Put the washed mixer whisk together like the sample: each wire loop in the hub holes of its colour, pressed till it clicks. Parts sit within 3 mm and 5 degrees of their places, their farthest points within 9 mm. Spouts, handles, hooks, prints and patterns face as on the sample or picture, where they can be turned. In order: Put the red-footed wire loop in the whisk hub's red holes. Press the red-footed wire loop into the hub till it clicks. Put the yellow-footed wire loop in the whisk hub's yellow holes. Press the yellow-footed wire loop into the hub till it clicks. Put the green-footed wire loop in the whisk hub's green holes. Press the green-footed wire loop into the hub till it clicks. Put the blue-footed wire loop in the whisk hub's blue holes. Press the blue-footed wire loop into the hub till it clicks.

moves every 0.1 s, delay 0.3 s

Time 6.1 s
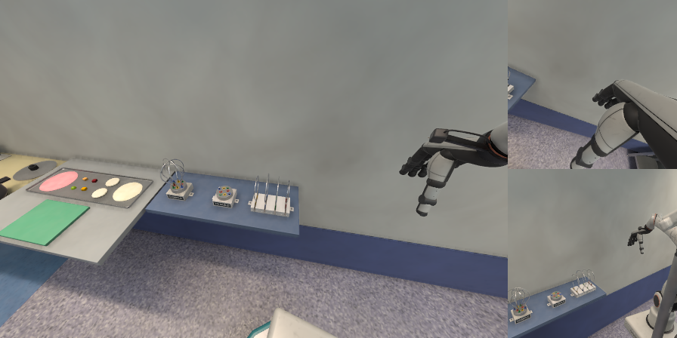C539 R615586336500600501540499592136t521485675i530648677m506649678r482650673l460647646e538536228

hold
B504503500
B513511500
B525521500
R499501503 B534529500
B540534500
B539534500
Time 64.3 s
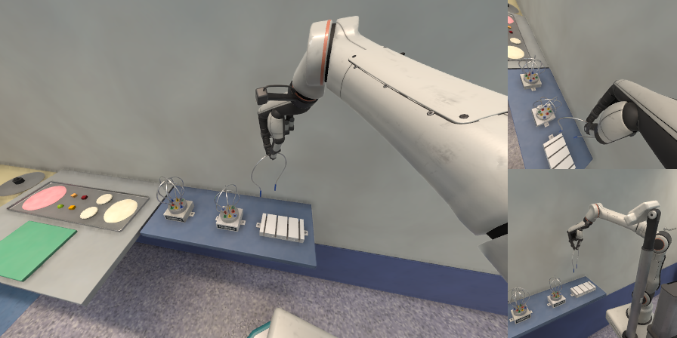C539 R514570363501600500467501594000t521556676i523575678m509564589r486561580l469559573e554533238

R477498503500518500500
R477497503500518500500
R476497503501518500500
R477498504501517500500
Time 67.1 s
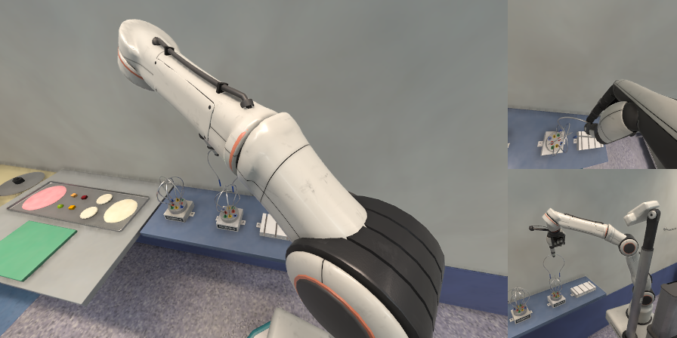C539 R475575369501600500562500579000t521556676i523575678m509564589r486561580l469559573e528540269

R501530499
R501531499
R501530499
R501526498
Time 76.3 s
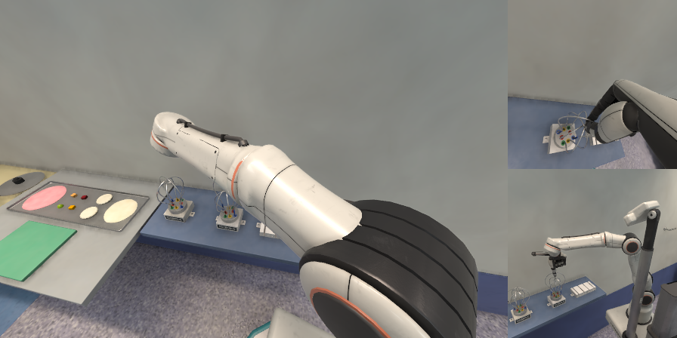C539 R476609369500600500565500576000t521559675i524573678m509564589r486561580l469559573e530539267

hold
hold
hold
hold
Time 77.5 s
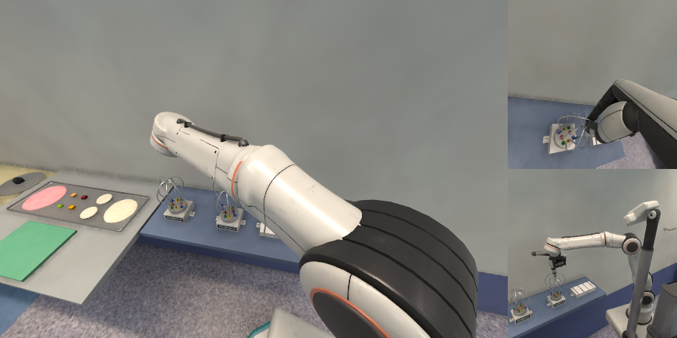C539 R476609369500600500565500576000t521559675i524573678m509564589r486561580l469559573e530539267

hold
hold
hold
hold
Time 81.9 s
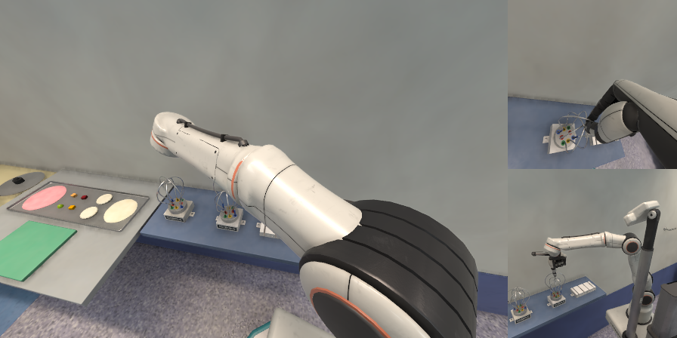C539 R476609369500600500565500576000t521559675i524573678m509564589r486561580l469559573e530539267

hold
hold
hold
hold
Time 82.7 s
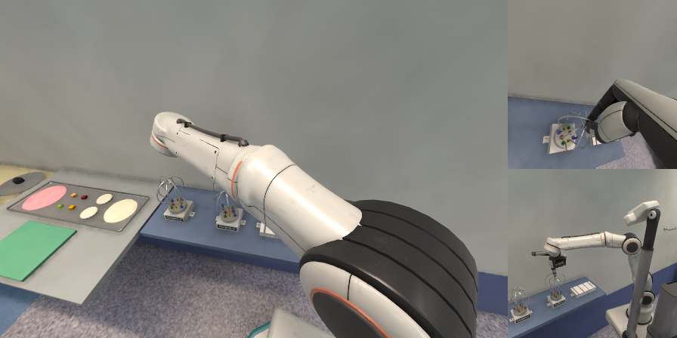C539 R476609369500600500565500576000t521559675i524573678m509564589r486561580l469559573e530539267

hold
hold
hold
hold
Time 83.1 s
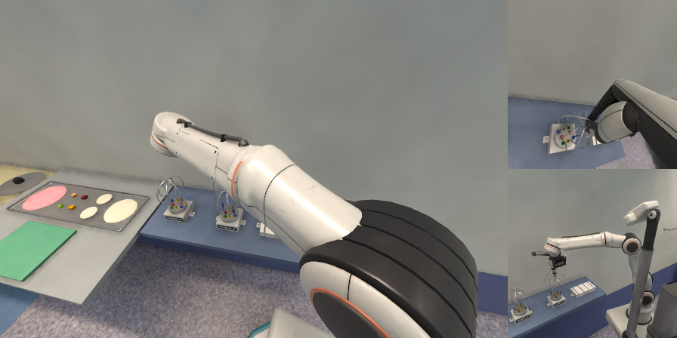C539 R476609369500600500565500576000t521559675i524573678m509564589r486561580l469559573e530539267

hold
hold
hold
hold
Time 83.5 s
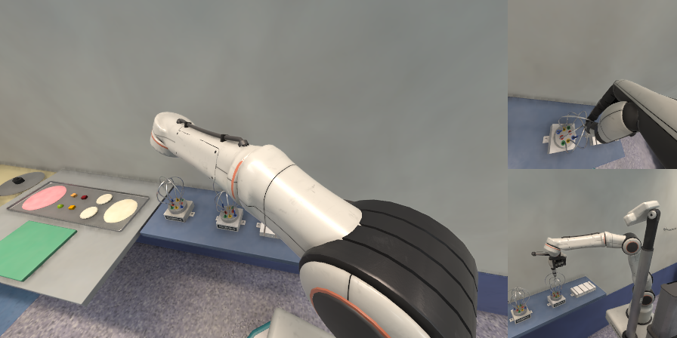C539 R476609369500600500565500576000t521559675i524573678m509564589r486561580l469559573e530539267

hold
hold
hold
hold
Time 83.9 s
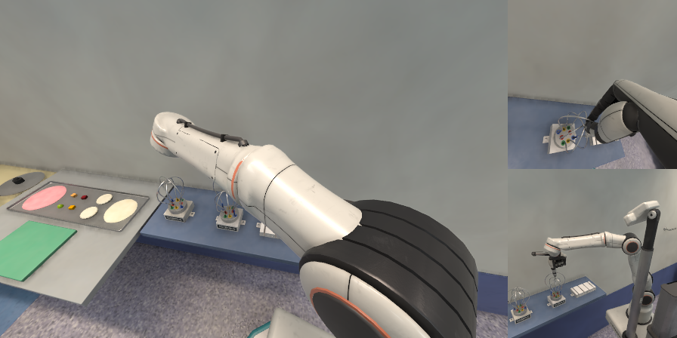C539 R476609369500600500565500576000t521559675i524573678m509564589r486561580l469559573e530539267

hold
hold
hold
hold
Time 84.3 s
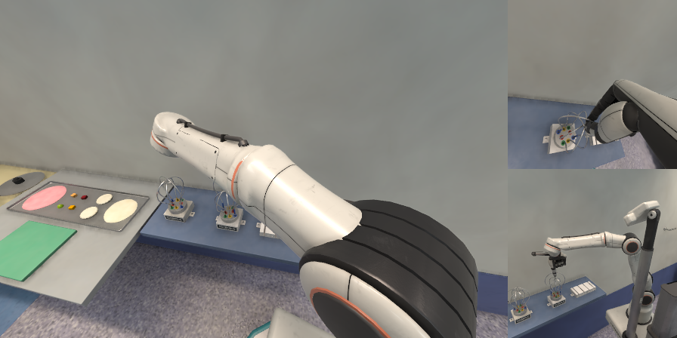C539 R476609369500600500565500576000t521559675i524573678m509564589r486561580l469559573e530539267

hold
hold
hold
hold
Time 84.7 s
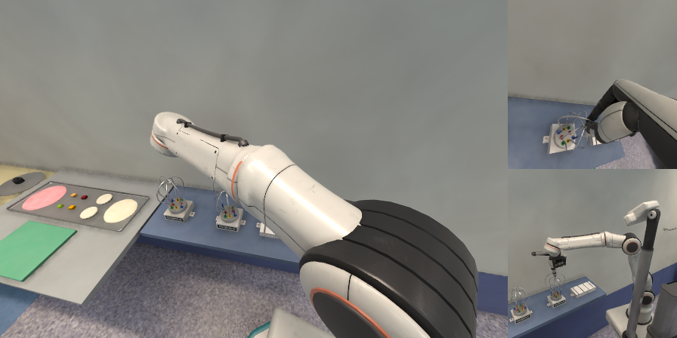C539 R476609369500600500565500576000t521559675i524573678m509564589r486561580l469559573e530539267

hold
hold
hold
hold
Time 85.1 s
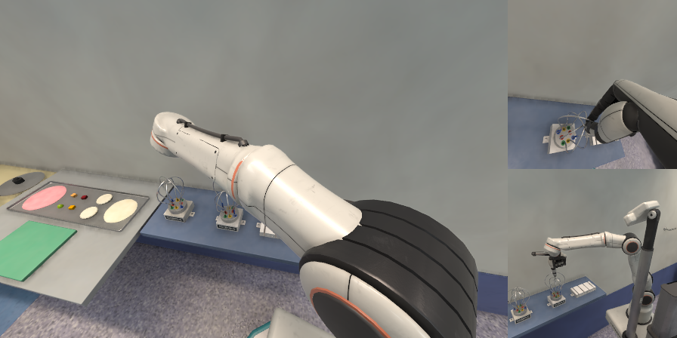C539 R476609369500600500565500576000t521559675i524573678m509564589r486561580l469559573e530539267

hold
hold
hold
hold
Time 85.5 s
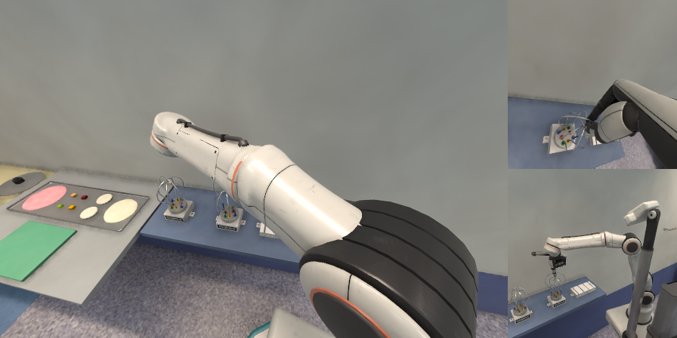C539 R476609369500600500565500576000t521559675i524573678m509564589r486561580l469559573e530539267

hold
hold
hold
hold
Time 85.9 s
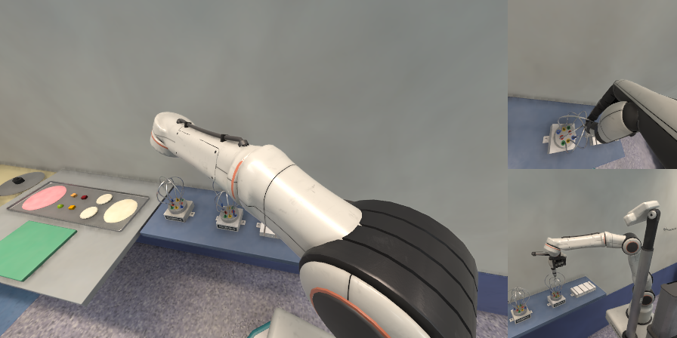C539 R476609369500600500565500576000t521559675i524573678m509564589r486561580l469559573e530539267

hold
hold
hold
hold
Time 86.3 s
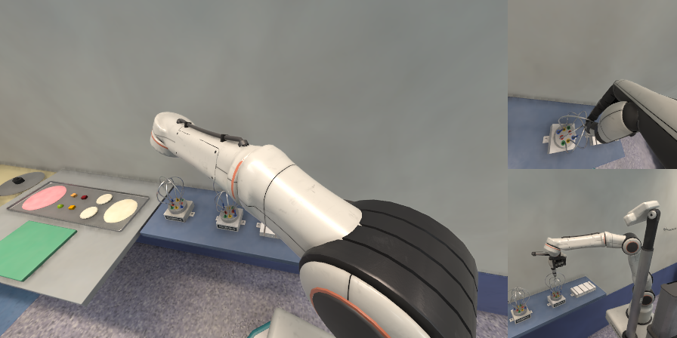C539 R476609369500600500565500576000t521559675i524573678m509564589r486561580l469559573e530539267

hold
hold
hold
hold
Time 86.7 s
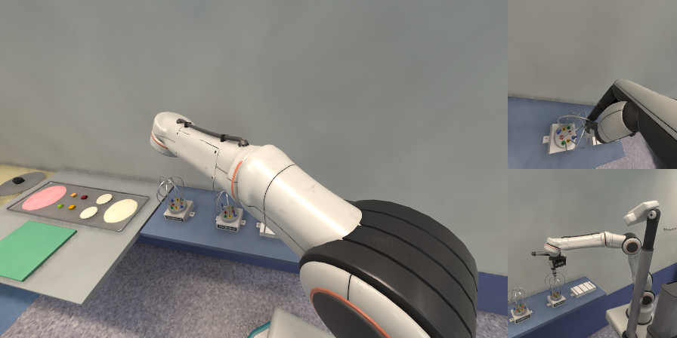C539 R476609369500600500565500576000t521559675i524573678m509564589r486561580l469559573e530539267

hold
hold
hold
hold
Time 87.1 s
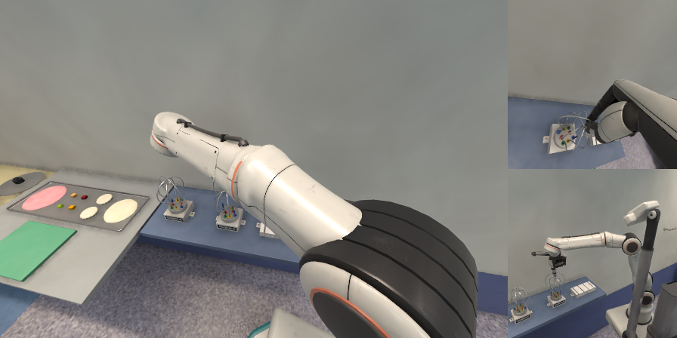C539 R476609369500600500565500576000t521559675i524573678m509564589r486561580l469559573e530539267

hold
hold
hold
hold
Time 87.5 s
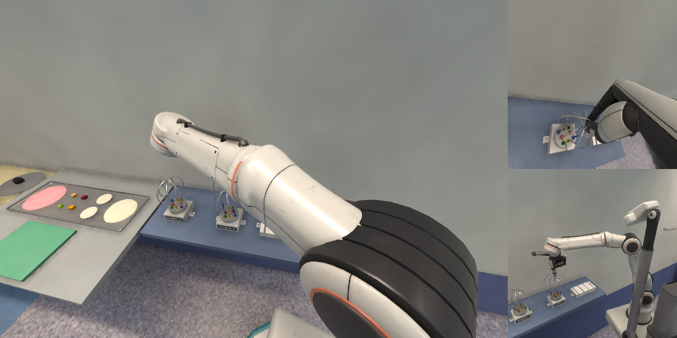C539 R476609369500600500565500576000t521559675i524573678m509564589r486561580l469559573e530539267

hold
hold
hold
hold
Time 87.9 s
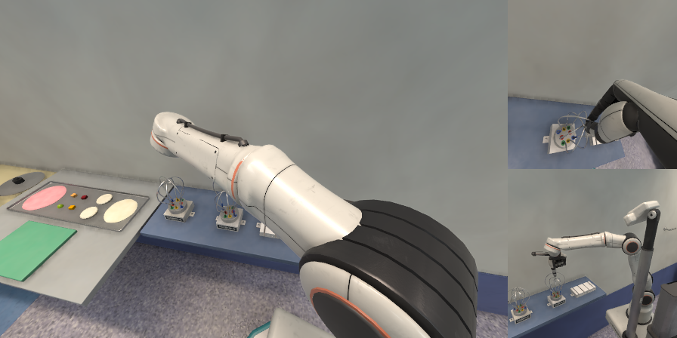C539 R476609369500600500565500576000t521559675i524573678m509564589r486561580l469559573e530539267

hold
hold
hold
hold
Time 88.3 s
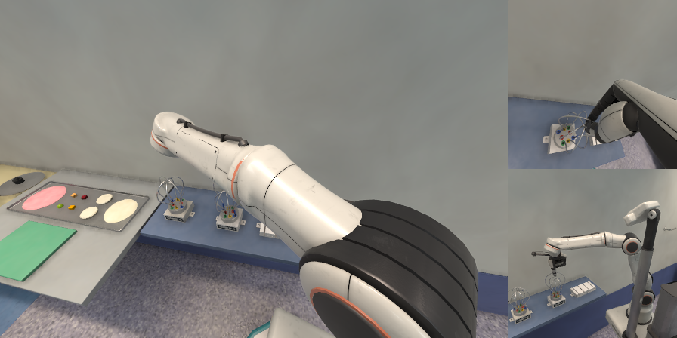C539 R476609369500600500565500576000t521559675i524573678m509564589r486561580l469559573e530539267

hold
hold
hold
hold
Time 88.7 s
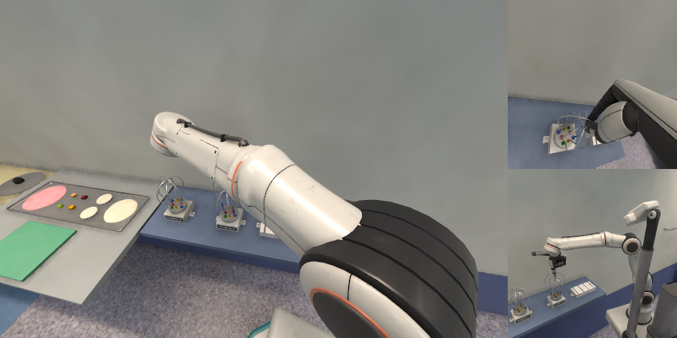C539 R476609369500600500565500576000t521559675i524573678m509564589r486561580l469559573e530539267

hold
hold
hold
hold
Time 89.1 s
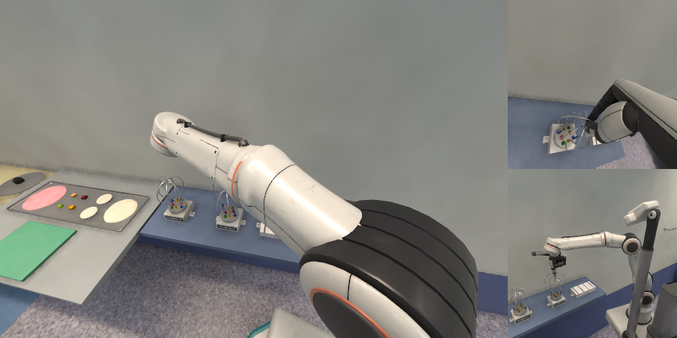C539 R476609369500600500565500576000t521559675i524573678m509564589r486561580l469559573e530539267

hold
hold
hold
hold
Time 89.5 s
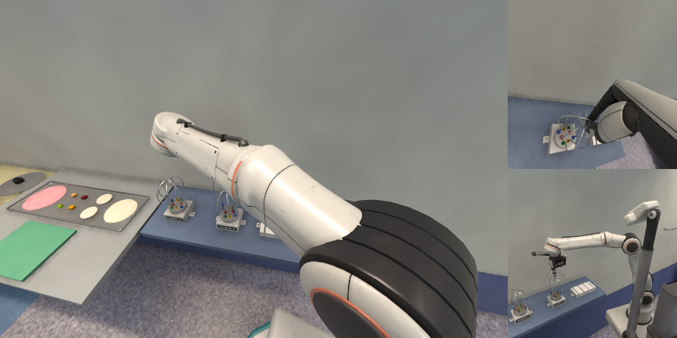C539 R476609369500600500565500576000t521559675i524573678m509564589r486561580l469559573e530539267

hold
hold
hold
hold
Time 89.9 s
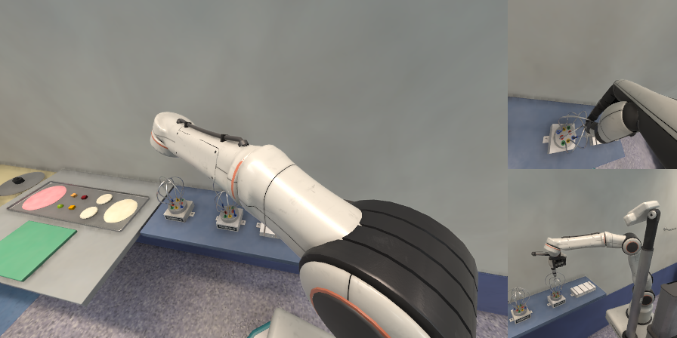C539 R476609369500600500565500576000t521559675i524573678m509564589r486561580l469559573e530539267

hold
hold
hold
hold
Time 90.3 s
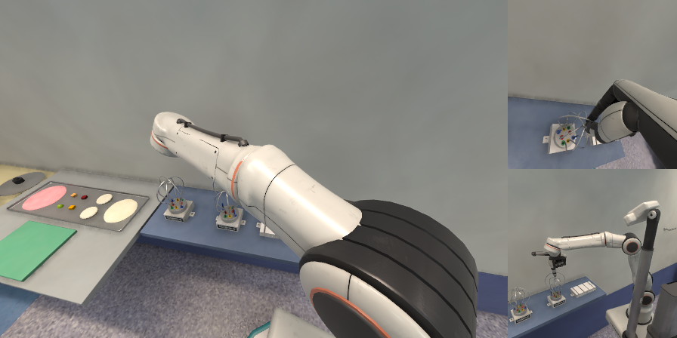C539 R476609369500600500565500576000t521559675i524573678m509564589r486561580l469559573e530539267

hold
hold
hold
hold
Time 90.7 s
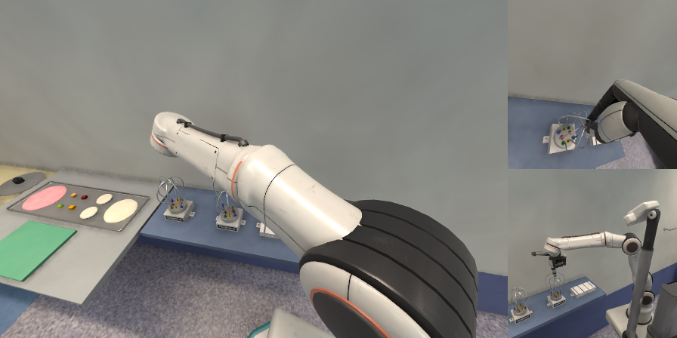C539 R476609369500600500565500576000t521559675i524573678m509564589r486561580l469559573e530539267

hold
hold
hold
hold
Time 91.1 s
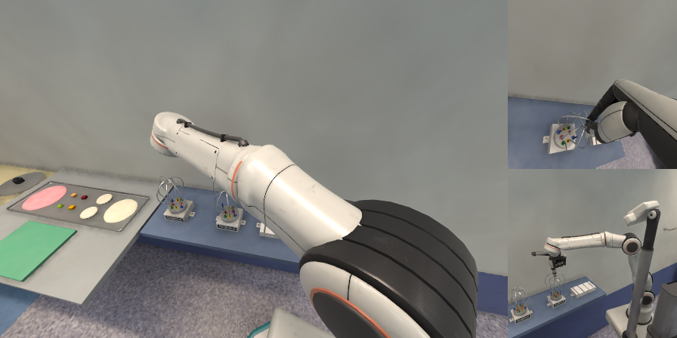C539 R476609369500600500565500576000t521559675i524573678m509564589r486561580l469559573e530539267

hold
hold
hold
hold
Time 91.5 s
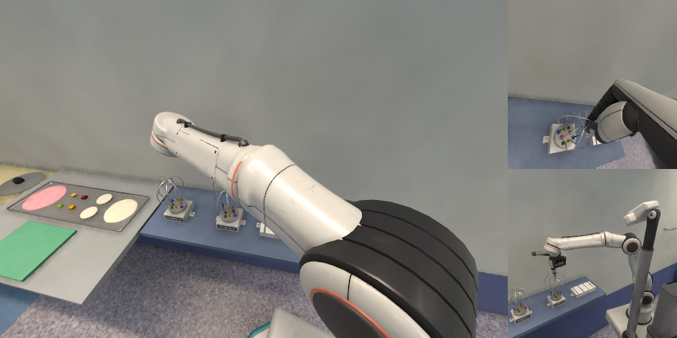C539 R476609369500600500565500576000t521559675i524573678m509564589r486561580l469559573e530539267

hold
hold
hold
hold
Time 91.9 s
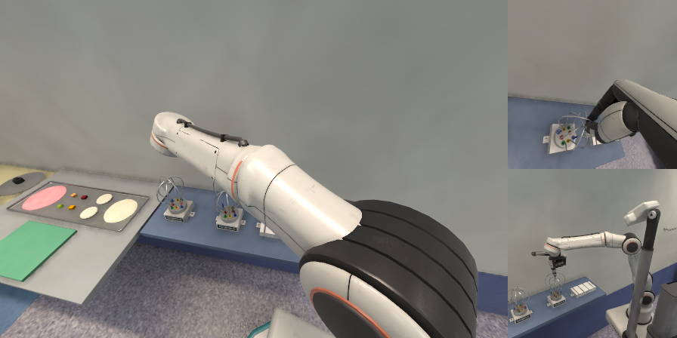C539 R476609369500600500565500576000t521559675i524573678m509564589r486561580l469559573e530539267

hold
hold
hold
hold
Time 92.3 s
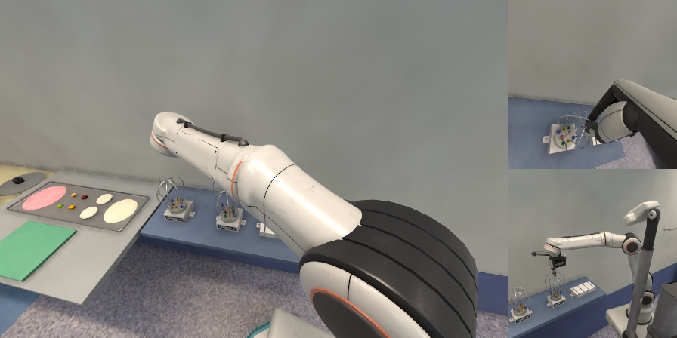C539 R476609369500600500565500576000t521559675i524573678m509564589r486561580l469559573e530539267

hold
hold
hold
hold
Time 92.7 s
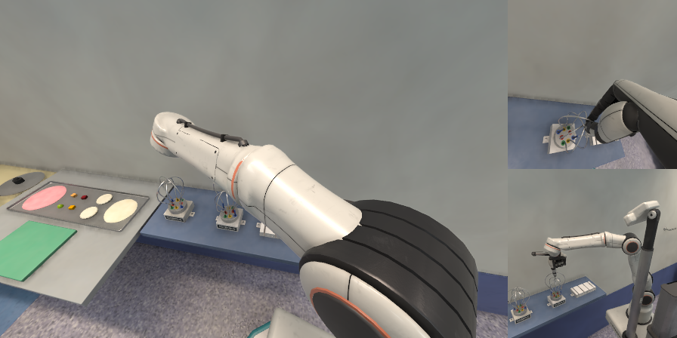C539 R476609369500600500565500576000t521559675i524573678m509564589r486561580l469559573e530539267

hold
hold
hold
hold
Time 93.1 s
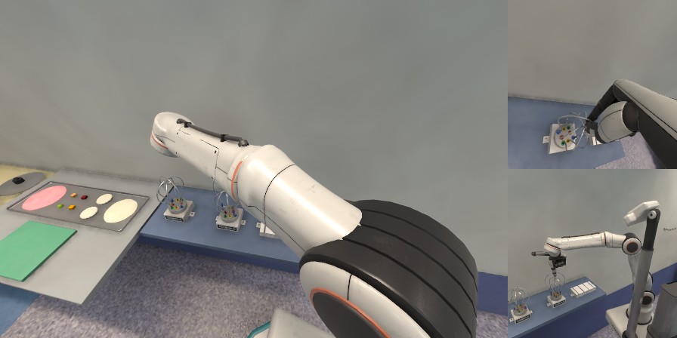C539 R476609369500600500565500576000t521559675i524573678m509564589r486561580l469559573e530539267

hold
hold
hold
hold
